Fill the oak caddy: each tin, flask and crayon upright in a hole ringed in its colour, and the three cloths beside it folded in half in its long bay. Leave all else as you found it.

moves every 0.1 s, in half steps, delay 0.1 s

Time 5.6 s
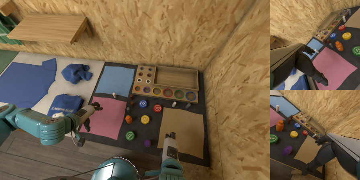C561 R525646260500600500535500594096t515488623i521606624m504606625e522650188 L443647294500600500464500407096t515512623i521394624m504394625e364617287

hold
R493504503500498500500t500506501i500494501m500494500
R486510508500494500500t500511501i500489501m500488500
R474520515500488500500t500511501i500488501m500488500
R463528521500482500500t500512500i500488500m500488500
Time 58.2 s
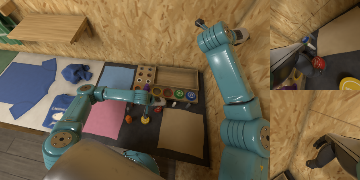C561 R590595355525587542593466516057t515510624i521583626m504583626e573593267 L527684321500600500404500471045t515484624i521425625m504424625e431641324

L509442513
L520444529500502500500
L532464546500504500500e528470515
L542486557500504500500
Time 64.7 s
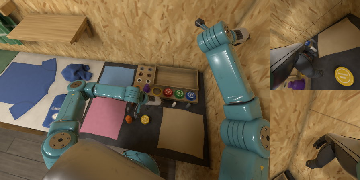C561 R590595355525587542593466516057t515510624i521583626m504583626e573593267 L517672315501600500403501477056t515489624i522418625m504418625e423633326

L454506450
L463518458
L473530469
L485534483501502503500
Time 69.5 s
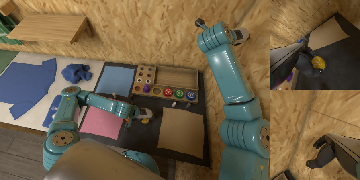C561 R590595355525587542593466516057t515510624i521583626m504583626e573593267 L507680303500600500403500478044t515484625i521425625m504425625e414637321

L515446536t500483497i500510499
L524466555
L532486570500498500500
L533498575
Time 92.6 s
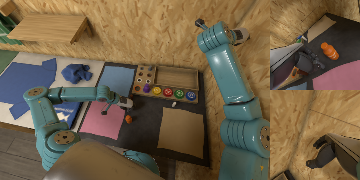C561 R590595355525587542593466516057t515510624i521583626m504583626e573593267 L480684319500600500400500498011t515467624i522441626m504441625e386621310

L500474500i499507497m500503498
L500460500t501490497
L500448500497500501500
L500434504t501489497i499507498
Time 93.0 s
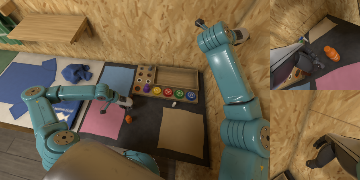C561 R590595355525587542593466516057t515510624i521583626m504583626e573593267 L480676319500600500400500498010t515467624i522441625m504441625e386618310

L503428511500498500500
L509444539500488500500
L512468567500480500500i499508497e515496517
L515488585500476500500
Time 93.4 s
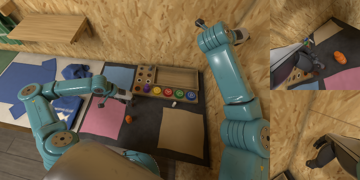C561 R590595355525587542593466515057t515510624i521583626m504583626e573593267 L481664327500600500401500490010t515466624i521441626m504441625e387616312

L516498588500474500500t502489497
L516502588500474500500
L515502590500472500500
L515502590502472501500
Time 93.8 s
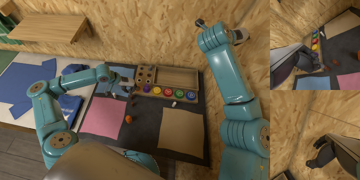C561 R590595355525587542593466515057t515510624i521583626m504583626e573593267 L485664346500600499404500471010t515466625i521441625m504441625e393619317

L517502589502474501500
L520500588503474499500
L521502587503472499500
L527502585503472499500
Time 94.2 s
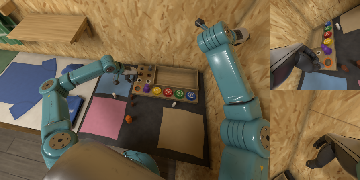C561 R590595355525587542593466515057t515510624i521583626m504583626e573593267 L489664364500600499412499453010t515466625i521441625m504441625e403622322

L531502586503474499500e557504526
L535502583503474499500
L536500582504474498500
L536502582504474498500
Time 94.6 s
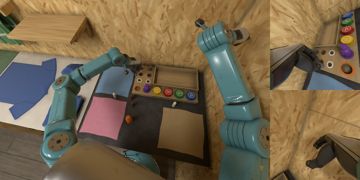C561 R590595355525587542593466515057t515510624i521583626m504583626e573593267 L496665382501600499423500437010t515466625i521441625m504441625e416623328

L536502582504474498500
L534506573503476499500
L529512563503480499500
L521526546504486500500
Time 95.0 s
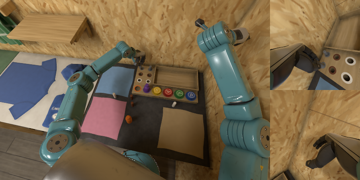C561 R590595355525587542593466515057t515510624i521583626m504583626e573593267 L502665396502600500434501425010t515466625i521441625m504441625e429623330

L511540528
L505542515503498499500
L502536508
L501526506
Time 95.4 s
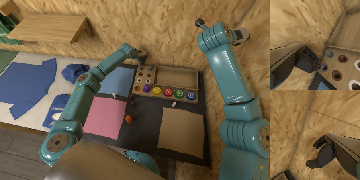C561 R590595355525587542593466516057t515510624i521583626m504583626e573593267 L504674402502600501437502422010t515466625i521441625m504441625e438626330

L501518503
hold
L500504500
hold
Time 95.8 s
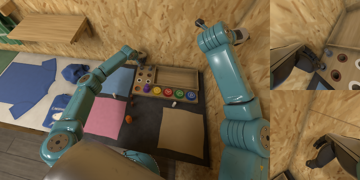C561 R590595355525587542593466516057t515510624i521583626m504583626e573593267 L504676403502600502437503422010t515466625i521441625m504441625e439626330

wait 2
L497502501
L497504501503500499500
L497508501
L498514499
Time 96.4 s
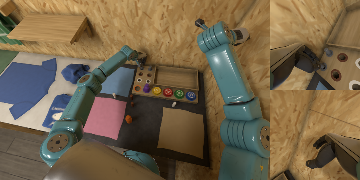C561 R590595355525587542593466516057t515510624i521583626m504583626e573593267 L504677403502600503437504422010t515466625i521441625m504441625e438627330

L500516500
L500516500
L500514500
L500512500
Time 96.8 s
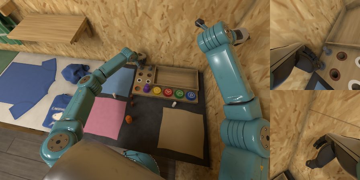C561 R590595355525587542593466516057t515510624i521583626m504583626e573593267 L504680403502600503437504422010t515466625i521441625m504441625e438628330

L500508500
L500506500
hold
hold
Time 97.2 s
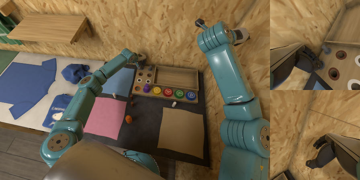C561 R590595355525587542593466516057t515510624i521583626m504583626e573593267 L504682403502600503437504422010t515466625i521441625m504441625e439629329

hold
Lt501494499i500504499m500502500
Lt500501500i500501500m500501500
Li500499500m500499500
L500502500t500501500i500498500m500498500
Lt500501500i500497500m500497500
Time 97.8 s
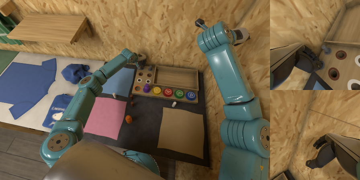C561 R590595355525587542593466516057t515510624i521583626m504583626e573593267 L504682403502600503437504422013t515468625i522440626m504440625e439629329

Lt500503500i500497500m500497500
Lt500504500i500495500m500495500
hold
hold
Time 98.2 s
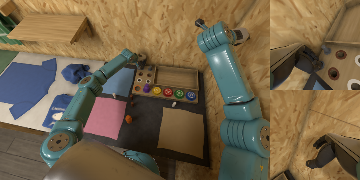C561 R590595355525587542593466516057t515510624i521583626m504583626e573593267 L504682403502600503437504422021t515471625i522436626m504436625e439629329

hold
hold
hold
L500488500
L500472500
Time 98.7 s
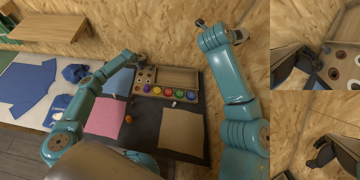C561 R590595355525587542593466516057t515510624i521583626m504583626e573593267 L504681403502600503437504422023t515472625i522434626m504435625e439629329

L500456500
L499448494e483474508
L490452470500504500500
L481464441499508502500
